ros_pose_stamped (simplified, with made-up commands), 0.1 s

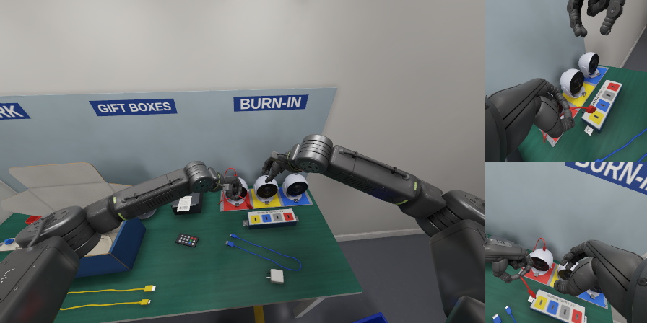R 523 -119 1085, 1 40 -92, 100 -8 -3, 28, tips 13 19 104, 20 60 105, 5 60 105, -8 34 56, -18 33 50. L 525 -22 983, -18 -33 -93, -88 47 0, 0, tips 15 -32 91, 16 -43 92, 5 -38 54, -8 -35 48, -18 -35 44. Base. Camera 140 -7 1461, 78 -6 -63, -8 -100 0
right_pose: {position: {x: 0.5231, y: -0.1189, z: 1.0845}, orientation: {x: -0.721, y: -0.662, z: -0.142, w: 0.148}}
right_gripper: {position: 0.0279}
right_thumb: {thumb_x: 0.0127, thumb_y: 0.0192, thumb_z: 0.1044}
right_index: {index_x: 0.0199, index_y: 0.0597, index_z: 0.1053}
right_middle: {middle_x: 0.0055, middle_y: 0.0596, middle_z: 0.1054}
right_ring: {ring_x: -0.0083, ring_y: 0.0339, ring_z: 0.0556}
right_little: {little_x: -0.0179, little_y: 0.0328, little_z: 0.0501}
left_pose: {position: {x: 0.5253, y: -0.0223, z: 0.9831}, orientation: {x: 0.504, y: -0.842, z: 0.096, w: 0.165}}
left_gripper: {position: 0.0000}
left_thumb: {thumb_x: 0.0148, thumb_y: -0.0320, thumb_z: 0.0908}
left_index: {index_x: 0.0165, index_y: -0.0432, index_z: 0.0916}
left_middle: {middle_x: 0.0054, middle_y: -0.0376, middle_z: 0.0540}
left_ring: {ring_x: -0.0082, ring_y: -0.0350, ring_z: 0.0481}
left_little: {little_x: -0.0183, little_y: -0.0348, little_z: 0.0439}
base: {forward: 0.0000, left: 0.0000, turn_left: 0.000}

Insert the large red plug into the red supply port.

right_pose: {position: {x: 0.4997, y: -0.1256, z: 1.0404}, orientation: {x: -0.779, y: -0.596, z: -0.170, w: 0.100}}
right_gripper: {position: 0.0278}
right_index: {index_x: 0.0198, index_y: 0.0599, index_z: 0.1052}
right_middle: {middle_x: 0.0054, middle_y: 0.0595, middle_z: 0.1053}
right_ring: {ring_x: -0.0083, ring_y: 0.0339, ring_z: 0.0559}
right_little: {little_x: -0.0175, little_y: 0.0327, little_z: 0.0494}
left_pose: {position: {x: 0.5225, y: -0.0428, z: 0.9884}, orientation: {x: 0.480, y: -0.856, z: 0.093, w: 0.169}}
left_thumb: {thumb_x: 0.0156, thumb_y: -0.0372, thumb_z: 0.0881}
left_index: {index_x: 0.0171, index_y: -0.0386, index_z: 0.0889}
left_middle: {middle_x: 0.0054, middle_y: -0.0376, middle_z: 0.0539}
left_ring: {ring_x: -0.0082, ring_y: -0.0344, ring_z: 0.0486}
left_little: {little_x: -0.0179, little_y: -0.0340, little_z: 0.0444}
